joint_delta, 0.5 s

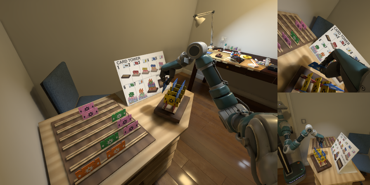R joints -17 53 66 104 64 -96 -13, 326 -590 204, 5 -2 -100, 98 -20 5, 0, tips 14 38 125, 23 49 125, 7 51 125, -10 42 56, -22 42 51. Torso joints 664. Base. Camera 253 30 544, 29 -78 -56, -93 -36 2

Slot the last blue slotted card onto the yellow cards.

R486475545471508487429500t502514495i499496497m499495497r500500500l501500500 B500500500
